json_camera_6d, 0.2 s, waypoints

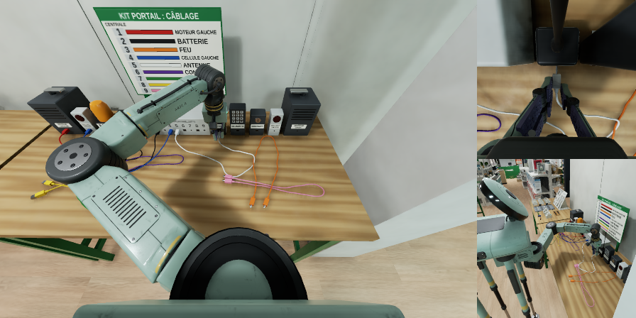R -85 -106 681, 0 53 85, 100 1 0, 14. Base. Head 0 50. Camera 505, 0 -64 -77
{"arm": {"position": [-0.085, -0.106, 0.681], "rotation": [0.008, -0.849, 0.528, 1.000, 0.008, -0.002], "gripper": 0.014}, "base": [0.000, 0.000, 0.000], "head": [0.001, 0.878]}

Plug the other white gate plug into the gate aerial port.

{"arm": {"position": [-0.085, -0.110, 0.685], "rotation": [0.008, -0.850, 0.526, 1.000, 0.008, -0.002], "gripper": 0.000}, "base": [0.000, 0.000, 0.000], "head": [0.001, 0.878]}
